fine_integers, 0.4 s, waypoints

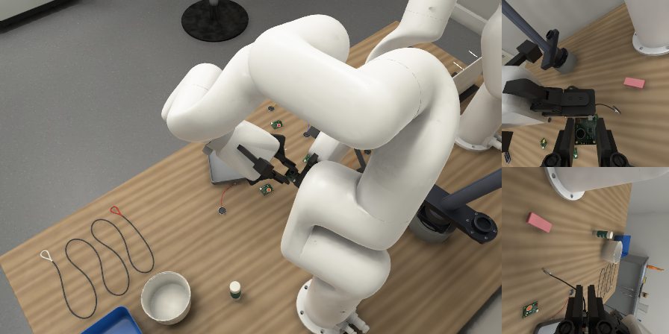R 248 194 953, -1 80 -60, -1 60 80, 5. L 296 218 963, -71 -42 -56, 0 80 -60, 24. Camera 17 617 1696, 38 -41 -83, -72 -69 1
24792,19437,95304,153,-28052,-14053,519,29633,21762,96301,-3136,-22550,7525,2386

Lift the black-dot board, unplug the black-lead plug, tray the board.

25244,19443,95271,149,-28056,-14047,759,29614,21740,96290,-3135,-22547,7524,0
